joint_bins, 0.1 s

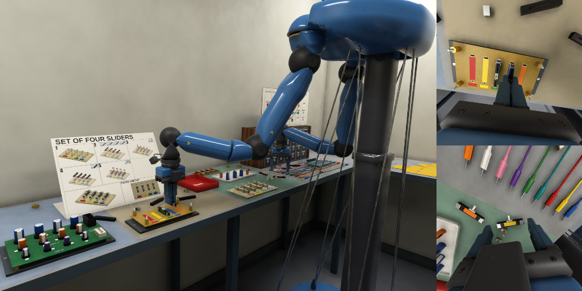R joints -16 -5 113 0 -109 68, 389 -127 47, 0 0 -100, -79 -62 0, 77. L joints 60 23 81 0 -104 120, 323 643 63, 0 0 -100, 1 -100 0, 7. Torso joints 753. Base. Camera -473 1162 408, 72 -68 -15, -68 -73 2

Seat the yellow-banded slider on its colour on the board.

129 128 124 129 131 129 209 128 127 126 128 131 128 0 128 128 128 128
